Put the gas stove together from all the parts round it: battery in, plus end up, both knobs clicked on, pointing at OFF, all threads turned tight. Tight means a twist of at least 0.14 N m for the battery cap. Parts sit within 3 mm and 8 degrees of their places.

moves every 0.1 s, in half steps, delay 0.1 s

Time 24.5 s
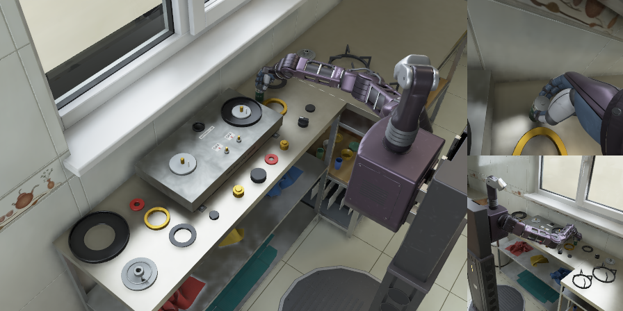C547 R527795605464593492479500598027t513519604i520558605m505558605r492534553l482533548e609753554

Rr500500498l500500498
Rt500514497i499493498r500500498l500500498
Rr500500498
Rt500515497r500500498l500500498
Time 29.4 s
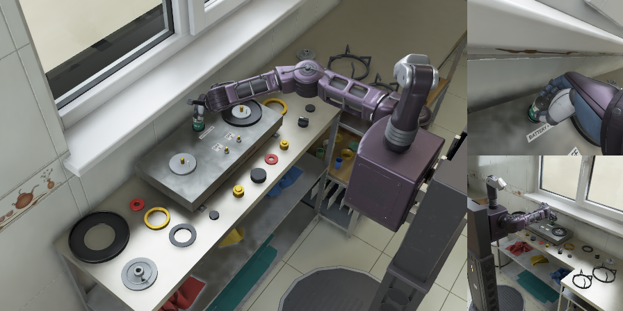C547 R473779548465594499497500600026t511519604i520557605m505558605r492536547l482535542e556726530

R500510497t502518495
R501510499
R501510499
R501510499
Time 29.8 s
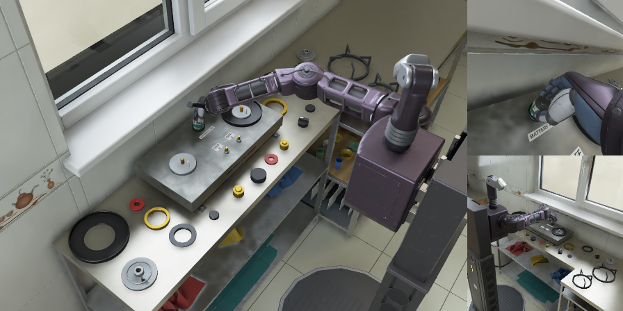C547 R473781548465594499497499600026t511519604i520557605m505558605r492536547l482535542e556727530

R500510497
R502510496
R502510496
R500508497
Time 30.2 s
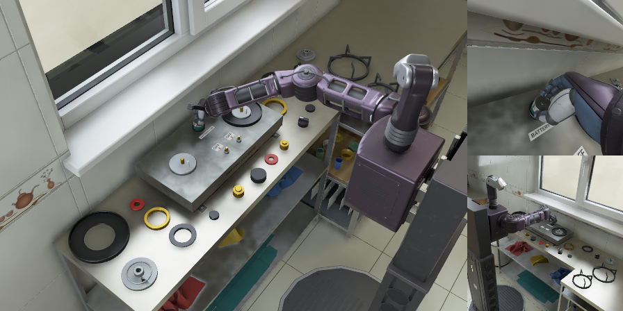C547 R473784548465594499497499600026t512519604i520557605m505558605r492536547l482535542e556729530

R500510497
R500510497
R501510499
R501506499
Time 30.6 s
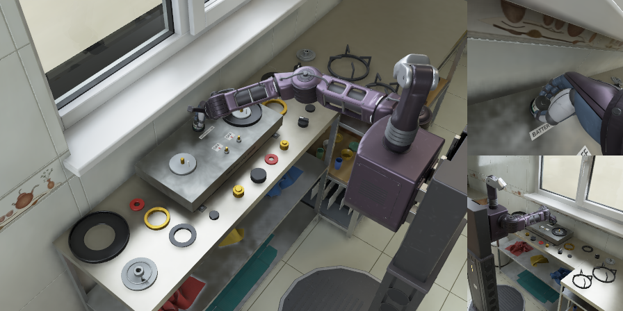C547 R473787548465594499497499600026t512519604i520557605m505558605r492536547l482535542e556731529

hold
R502502496
hold
hold
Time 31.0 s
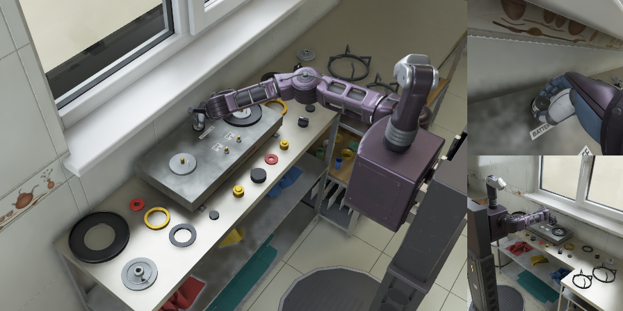C547 R473787548465594500497499600026t512519604i520557605m506558604r492536547l482535542e556731529

R500498497
hold
hold
hold
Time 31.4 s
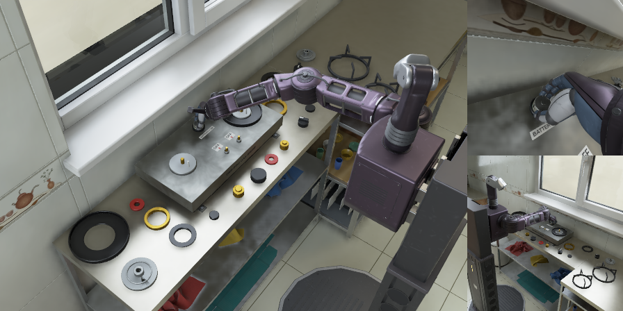C547 R473787548465594500497499600026t512519604i520557605m505558604r492536547l482535542e556731529

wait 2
Rt501509498i500497499m500494498
Rt500499500i500499500m500499500
Rt500498500i500502500m500502500
R501494499t500496500i500504500m500504500
R504474499t500493500i500510500m500509500r500500501l500500501
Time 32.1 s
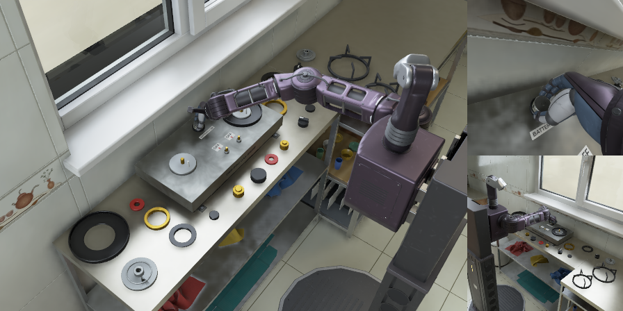C547 R473787548465594499497499600030t512517604i520559605m505559604r492536547l482535542e556731529

R511452506t501493500m500509500r500497503l500498504
R534442526t501495500m500506500r500498505l500499503
R559446547t501498500r500499503l501498505
R583462568r500500502
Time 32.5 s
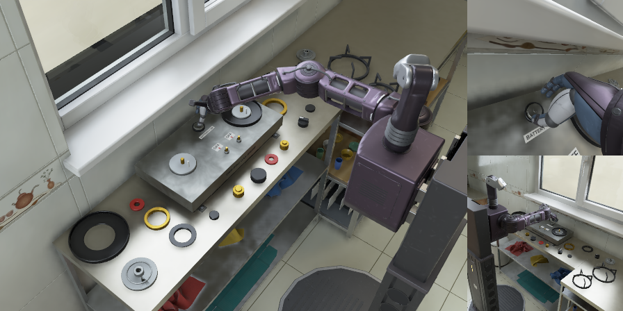C547 R478778552465594500497499600045t512510604i520568605m506568605r492534551l482534546e563724537

R597480577r500500502l501499503
R602496583
R602504580r500500502l500500501
R599510580r500500502l500500501
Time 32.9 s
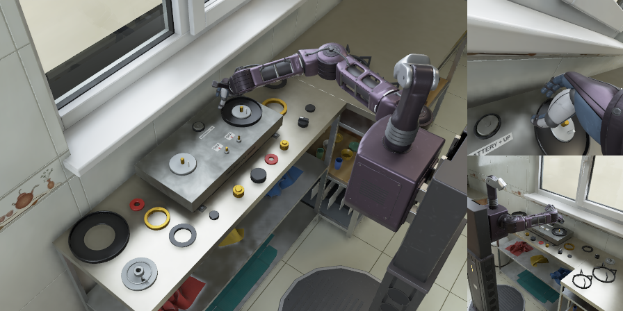C547 R494774565465594500497499600046t513510604i520568605m506568605r492534553l482532549e577723549

R599514580
R598522579r500500502
R597526577
R593532573
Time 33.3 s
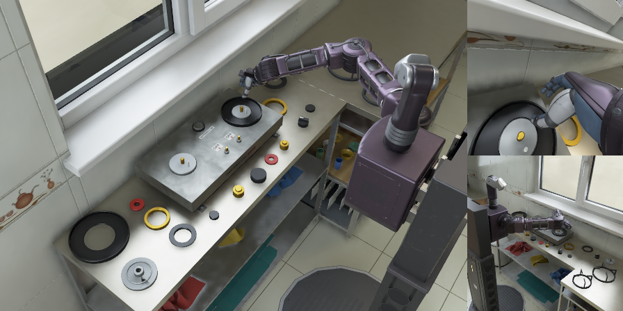C547 R514777582465594499497499600046t513510604i520568605m506568605r492534555l482532550e597725557

R583530565
R564524550
R545514535
R523506517e508464503
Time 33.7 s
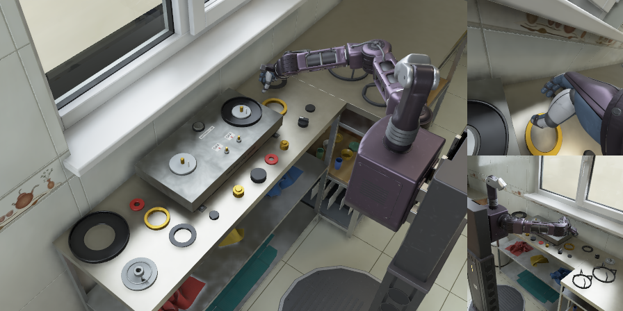C547 R530784595465594499497500600046t513510604i520568605m506569605r492534556l482532550e612728560

hold
hold
hold
hold
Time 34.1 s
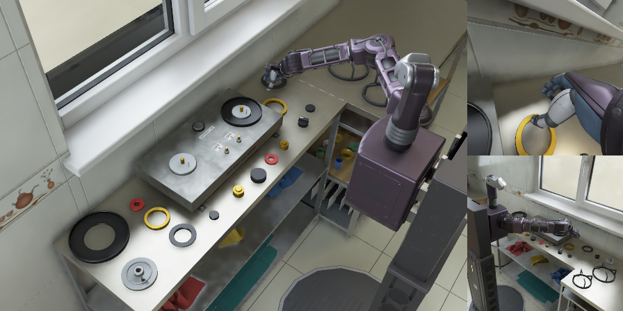C547 R533785597465594499497499600046t513510604i520568605m506569605r492534556l482532550e613723560

B501497500
B505489500
B510476500
R501502504 B515464499
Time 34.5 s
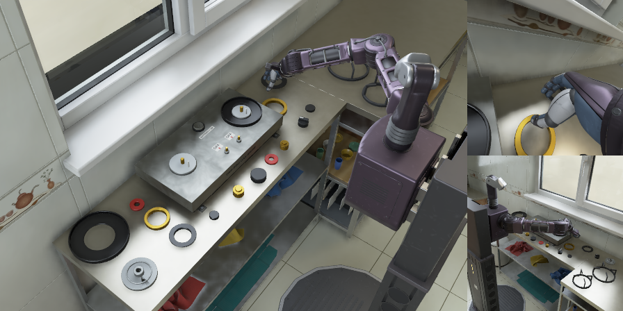C547 R534784598465594500497499600046t513510604i520568605m506569605r492534556l482532550e614723562

B518453499
B521447498
B523444499
B524442499
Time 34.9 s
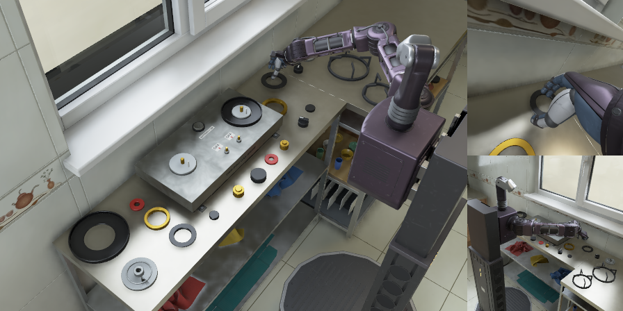C547 R540785618465594499497500600046t513510604i520568605m506569605r492534556l482532550e619723580

B522444499
B519451498
B516461499
B512471499
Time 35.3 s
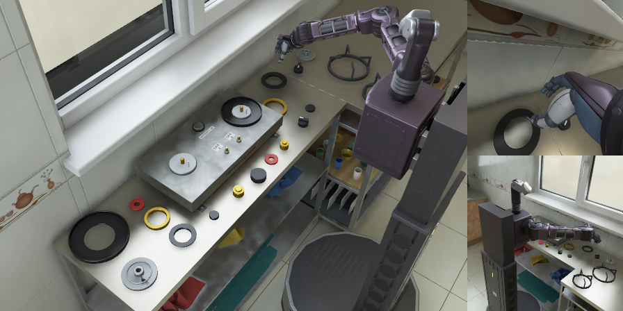C547 R548785644465594499498500600046t513510604i520568605m506569605r492534556l482532550e628723607

B507483500
hold
hold
hold
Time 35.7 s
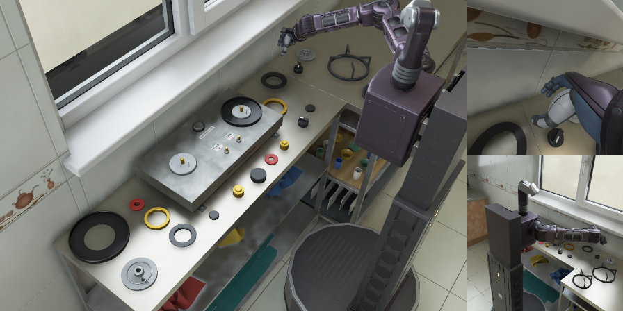C547 R550785650465594500497500600046t513510604i520568605m506569605r492534556l482532550e629723612

hold
hold
hold
hold
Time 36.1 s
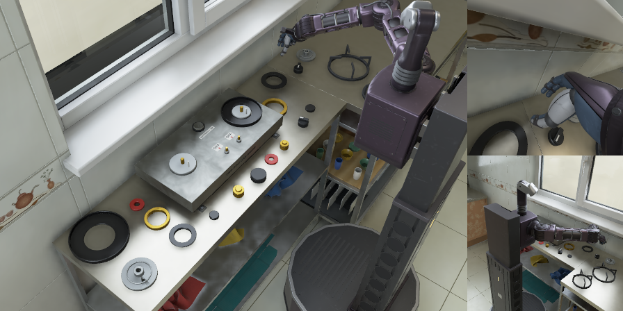C547 R550785650465594500498500600046t513510604i520568605m506569605r492534556l482532550e629723612

hold
R519498512502500496500t500505500i500495500m500496500
R539498532499498490500
R564498553500496482500t500505500m500496500
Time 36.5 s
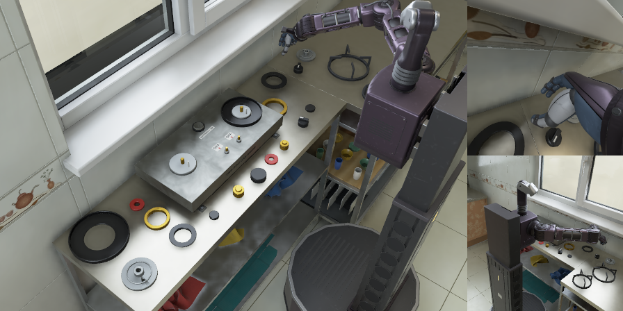C547 R553785653468595500497499600040t513513604i520565605m506566605r492534556l482532550e631723612

R579498566501494475500t500504500i499497500m500496500
R588506571503494468500t501510499i499495500m500496500r500500499
R588518571502494466500t500502500i500499500m500498500r499500500
R571538557503496470500t501513498i500494499m500494499r500500499l500501499
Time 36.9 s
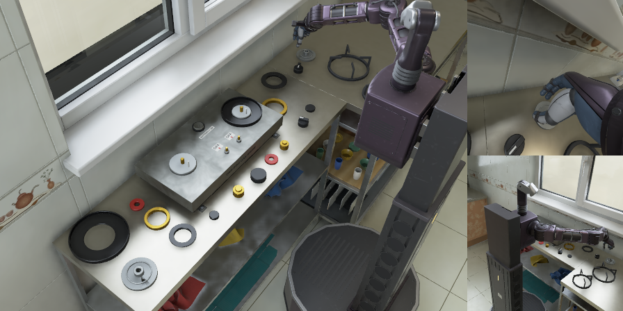C547 R570786667488599499493500600028t513520604i520560605m505562605r492534555l482532550e635723612

R549556539503496476500t499497500i500501500m500500501r500500501l500501500e479516500
R524558521502498485500l500500501
R510546508500498492500t499493501
R501526499
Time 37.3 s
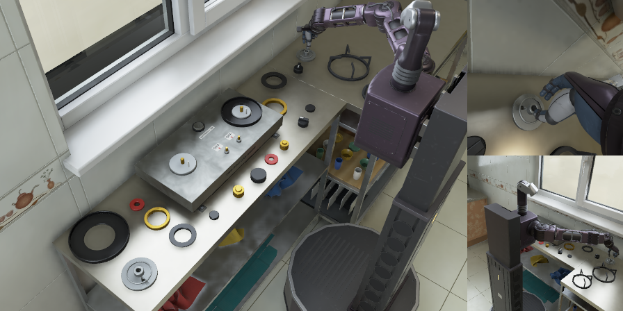C547 R577797673499600499491500600030t513518604i520561605m506561605r492534556l482533550e631727612

R500510497501500499500
hold
R500498497
hold
